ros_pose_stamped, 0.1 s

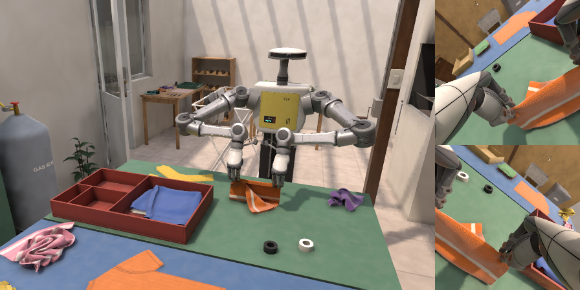R 548 -133 930, -14 0 -99, 99 1 -14, 0, tips 17 39 134, 25 51 135, 6 52 136, -11 51 132. L 548 56 930, -14 0 -99, -99 0 14, 0, tips 16 -37 134, 25 -52 135, 2 -52 135, -11 -50 131. Base. Camera 1872 161 1595, -90 -27 -34, -29 96 2
right_pose: {position: {x: 0.5484, y: -0.1332, z: 0.9299}, orientation: {x: -0.702, y: -0.709, z: 0.051, w: 0.048}}
right_gripper: {position: 0.0000}
right_thumb: {thumb_x: 0.0166, thumb_y: 0.0385, thumb_z: 0.1342}
right_index: {index_x: 0.0253, index_y: 0.0514, index_z: 0.1348}
right_middle: {middle_x: 0.0063, middle_y: 0.0522, middle_z: 0.1360}
right_ring: {ring_x: -0.0113, ring_y: 0.0510, ring_z: 0.1316}
left_pose: {position: {x: 0.5479, y: 0.0565, z: 0.9301}, orientation: {x: 0.707, y: -0.704, z: -0.050, w: 0.048}}
left_gripper: {position: 0.0000}
left_thumb: {thumb_x: 0.0163, thumb_y: -0.0367, thumb_z: 0.1343}
left_index: {index_x: 0.0246, index_y: -0.0523, index_z: 0.1351}
left_middle: {middle_x: 0.0024, middle_y: -0.0520, middle_z: 0.1352}
left_ring: {ring_x: -0.0113, ring_y: -0.0498, ring_z: 0.1311}
base: {forward: 0.0000, left: 0.0000, turn_left: 0.000}

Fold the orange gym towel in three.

right_pose: {position: {x: 0.5616, y: -0.1334, z: 0.9280}, orientation: {x: -0.702, y: -0.709, z: 0.050, w: 0.047}}
right_gripper: {position: 0.0001}
right_thumb: {thumb_x: 0.0205, thumb_y: 0.0725, thumb_z: 0.1182}
right_index: {index_x: 0.0196, index_y: 0.0336, index_z: 0.1260}
right_middle: {middle_x: 0.0052, middle_y: 0.0409, middle_z: 0.1301}
right_ring: {ring_x: -0.0114, ring_y: 0.0518, ring_z: 0.1317}
left_pose: {position: {x: 0.5611, y: 0.0563, z: 0.9281}, orientation: {x: 0.707, y: -0.704, z: -0.049, w: 0.047}}
left_gripper: {position: 0.0001}
left_thumb: {thumb_x: 0.0202, thumb_y: -0.0715, thumb_z: 0.1185}
left_index: {index_x: 0.0197, index_y: -0.0333, index_z: 0.1261}
left_middle: {middle_x: 0.0052, middle_y: -0.0416, middle_z: 0.1295}
left_ring: {ring_x: -0.0111, ring_y: -0.0514, ring_z: 0.1317}
base: {forward: 0.0001, left: 0.0000, turn_left: 0.000}
